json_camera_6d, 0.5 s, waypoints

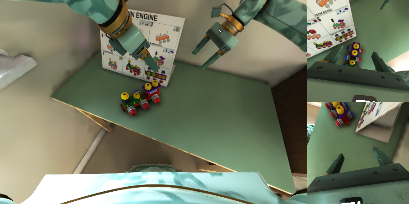R 203 -191 447, -50 52 69, -18 -84 50, 88. L -21 -141 331, 42 21 88, 52 74 -43, 88. Base. Camera 447, 0 -51 -86
{"right": {"position": [0.203, -0.191, 0.447], "rotation": [-0.846, -0.125, -0.519, -0.183, -0.845, 0.503], "gripper": 0.088}, "left": {"position": [-0.021, -0.141, 0.331], "rotation": [0.742, -0.639, -0.204, 0.520, 0.740, -0.426], "gripper": 0.088}, "base": [0.000, 0.000, 0.000]}

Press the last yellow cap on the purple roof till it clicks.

{"done": true}
